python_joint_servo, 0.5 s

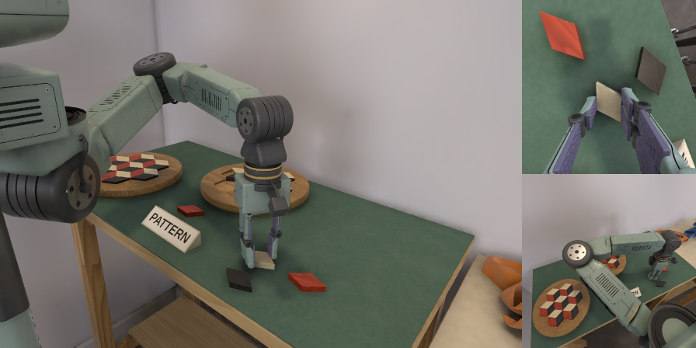R joints -28 107 79 134 70 85 15, 469 -223 885, 0 0 -100, -85 53 0, 34. Torso joints 615. Base. Camera 21 -563 1270, 73 56 -38, 62 -79 3
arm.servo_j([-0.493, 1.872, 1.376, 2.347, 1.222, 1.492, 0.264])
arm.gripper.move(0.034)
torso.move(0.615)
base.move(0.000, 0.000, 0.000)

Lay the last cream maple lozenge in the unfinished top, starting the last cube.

arm.servo_j([-0.500, 1.886, 1.336, 2.333, 1.184, 1.513, 0.274])
arm.gripper.move(0.025)
